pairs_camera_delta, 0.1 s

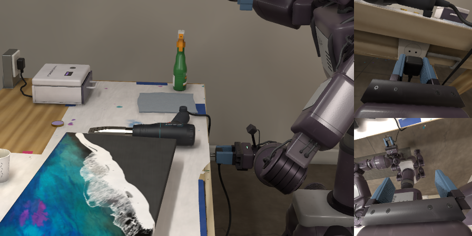R 218 -368 1898, -3 93 36, 2 -36 93, 94. L 136 117 1890, -100 -3 0, 1 -36 93, 35. Camera 1559, 3 -93 -36

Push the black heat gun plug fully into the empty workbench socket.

L: position x=-11 y=+0 z=+0 rotation rx=+0.0 ry=+0.1 rz=+0.0 grip=-13
